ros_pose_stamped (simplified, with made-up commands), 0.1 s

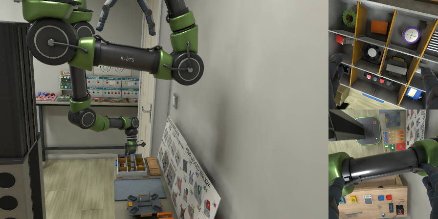R 274 -202 1619, 0 0 -100, 100 0 0, 126, tips 0 -75 146, 12 74 147, -12 74 147. L 351 423 849, -3 21 -98, 15 -96 -22, 126, tips 0 73 146, 12 -74 146, -12 -74 147. Base. Camera 235 -981 1625, 20 93 -30, 98 -18 8
right_pose: {position: {x: 0.2736, y: -0.2024, z: 1.6187}, orientation: {x: -0.707, y: -0.707, z: 0.001, w: 0.000}}
right_gripper: {position: 0.1261}
right_thumb: {thumb_x: 0.0000, thumb_y: -0.0748, thumb_z: 0.1456}
right_index: {index_x: 0.0115, index_y: 0.0736, index_z: 0.1467}
right_middle: {middle_x: -0.0115, middle_y: 0.0736, middle_z: 0.1467}
left_pose: {position: {x: 0.3510, y: 0.4231, z: 0.8485}, orientation: {x: -0.991, y: -0.076, z: 0.009, w: 0.109}}
left_gripper: {position: 0.1261}
left_thumb: {thumb_x: 0.0000, thumb_y: 0.0733, thumb_z: 0.1462}
left_index: {index_x: 0.0115, index_y: -0.0739, index_z: 0.1465}
left_middle: {middle_x: -0.0115, middle_y: -0.0740, middle_z: 0.1466}
base: {forward: 0.0000, left: 0.0000, turn_left: 0.000}

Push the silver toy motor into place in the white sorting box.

right_pose: {position: {x: 0.2739, y: -0.2024, z: 1.6187}, orientation: {x: -0.707, y: -0.707, z: 0.001, w: 0.000}}
left_pose: {position: {x: 0.3511, y: 0.4231, z: 0.8493}, orientation: {x: -0.991, y: -0.075, z: 0.010, w: 0.114}}
left_thumb: {thumb_x: 0.0000, thumb_y: 0.0738, thumb_z: 0.1460}
left_index: {index_x: 0.0115, index_y: -0.0738, index_z: 0.1466}
left_middle: {middle_x: -0.0115, middle_y: -0.0739, middle_z: 0.1467}
base: {forward: 0.0001, left: -0.0002, turn_left: 0.000}
